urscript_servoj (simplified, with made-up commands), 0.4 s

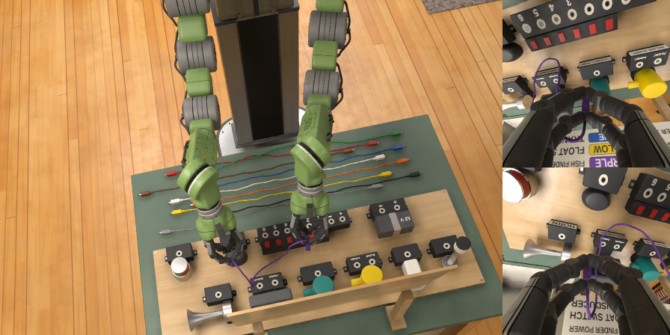R joints 6 33 30 62 143 127 28, 707 -227 195, 38 10 -92, -25 97 0, 0, tips 18 -2 146, 18 6 147, -18 8 147, -18 -7 147. L joints -20 42 19 60 137 121 53, 703 -19 194, 38 -10 -92, 26 96 0, 0, tips 18 3 146, 18 -5 147, -18 -8 146, -18 7 146. Torso joints 692. Base. Camera 1219 -164 1496, -49 3 -87, 19 98 -8
right: servoj([0.1007, 0.5687, 0.5157, 1.0748, 2.4937, 2.2139, 0.4807])
right: rq_move(255)
right: set_thumb([0.018, -0.002, 0.146])
right: set_index([0.018, 0.006, 0.147])
right: set_middle([-0.018, 0.008, 0.147])
right: set_ring([-0.018, -0.007, 0.147])
left: servoj([-0.3468, 0.7342, 0.3307, 1.0410, 2.3902, 2.1053, 0.9217])
left: rq_move(255)
left: set_thumb([0.018, 0.003, 0.146])
left: set_index([0.018, -0.005, 0.147])
left: set_middle([-0.018, -0.008, 0.146])
left: set_ring([-0.018, 0.007, 0.146])
set_torso([0.692])
set_base([0.000, 0.000, 0.0000])

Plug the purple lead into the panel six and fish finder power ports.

right: servoj([0.0332, 0.6081, 0.4696, 1.0504, 2.5203, 2.1506, 0.5539])
right: set_thumb([0.018, 0.030, 0.121])
right: set_index([0.018, -0.041, 0.106])
right: set_middle([-0.018, -0.040, 0.107])
right: set_ring([-0.018, 0.040, 0.108])
left: servoj([-0.4318, 0.6182, 0.4038, 1.1368, 2.3235, 2.2006, 0.8846])
left: set_thumb([0.018, -0.029, 0.121])
left: set_index([0.018, 0.043, 0.105])
left: set_middle([-0.018, 0.037, 0.108])
left: set_ring([-0.018, -0.038, 0.108])
set_base([0.000, 0.000, -0.0001])
